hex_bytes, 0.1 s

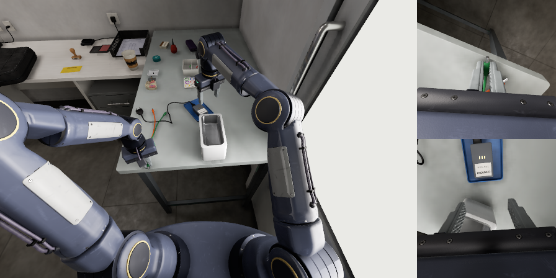R 1 471 588, -4 99 11, 83 -2 56, 70. L -247 610 342, 0 100 0, -92 0 -39, 9. Camera 1423, 0 79 61, 100 0 0

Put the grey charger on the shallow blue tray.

8008008008008008005C9800800800800800800FFF
